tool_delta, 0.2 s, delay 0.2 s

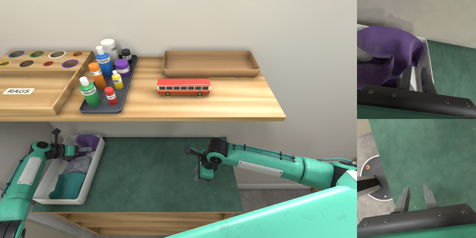R 82 721 317, -26 97 2, 9 0 100, 31. L -476 779 480, 54 68 50, 84 -46 -29, 22. Base. Camera 1689, 0 75 66, 100 0 0

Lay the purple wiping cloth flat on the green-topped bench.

R500500500 L502499503500500500500 B500500500
